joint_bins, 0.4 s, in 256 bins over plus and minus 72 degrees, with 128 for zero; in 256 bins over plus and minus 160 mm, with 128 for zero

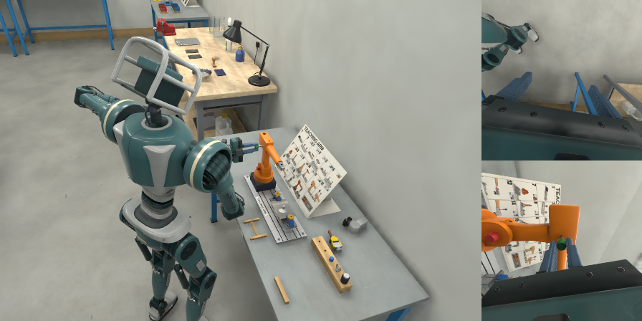R joints 20 4 -53 97 -72 -91 149, 508 -114 1034, 81 -58 0, 15 22 96, 18. L joints 70 85 -97 129 72 -71 2, 300 344 930, 0 0 -100, 71 70 0, 110. Torso joints 484. Base. Camera -594 -762 1956, 65 43 -62, 58 -81 5

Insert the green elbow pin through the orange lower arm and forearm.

129 129 130 127 129 130 128 2 128 128 128 128 128 128 128 255 128 128 128 128
